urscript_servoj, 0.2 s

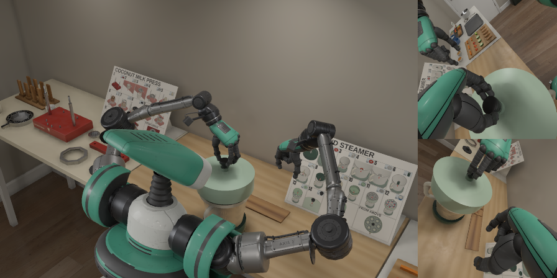R joints 136 61 -96 97 130 -81 -33, 476 -194 313, 0 -1 -100, 27 96 -1, 35, tips 15 12 125, 15 81 126, 6 44 74, -10 40 66, -21 39 60. L joints 123 41 -79 104 125 -75 -21, 419 15 300, 1 1 -100, -1 100 1, 27, tips 15 -23 124, 24 -64 125, 7 -65 125, -10 -42 56, -22 -42 51. Torso joints 177. Base. Camera -665 -751 1234, 67 51 -54, 60 -80 -2
servoj([2.3769, 1.0660, -1.6699, 1.6887, 2.2745, -1.4211, -0.5766]) # right
rq_move(162) # right
set_thumb([0.015, 0.012, 0.125]) # right
set_index([0.015, 0.081, 0.126]) # right
set_middle([0.006, 0.044, 0.074]) # right
set_ring([-0.010, 0.040, 0.066]) # right
set_little([-0.021, 0.039, 0.060]) # right
servoj([2.1450, 0.7206, -1.3798, 1.8165, 2.1772, -1.3045, -0.3688]) # left
rq_move(183) # left
set_thumb([0.015, -0.023, 0.124]) # left
set_index([0.024, -0.064, 0.125]) # left
set_middle([0.007, -0.065, 0.125]) # left
set_ring([-0.010, -0.042, 0.056]) # left
set_little([-0.022, -0.042, 0.051]) # left
set_torso([0.177])
set_base([0.000, 0.000, 0.0000])

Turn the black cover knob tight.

servoj([2.3767, 1.0660, -1.6700, 1.6871, 2.2753, -1.4222, -0.5774]) # right
rq_move(163) # right
set_middle([0.006, 0.044, 0.073]) # right
servoj([2.0548, 0.5745, -1.3171, 1.5997, 2.3392, -1.5520, -0.8571]) # left
rq_move(222) # left
set_thumb([0.015, -0.042, 0.119]) # left
set_index([0.022, -0.053, 0.122]) # left
set_middle([0.006, -0.057, 0.122]) # left
set_little([-0.021, -0.041, 0.052]) # left
set_base([0.000, 0.000, 0.0001])
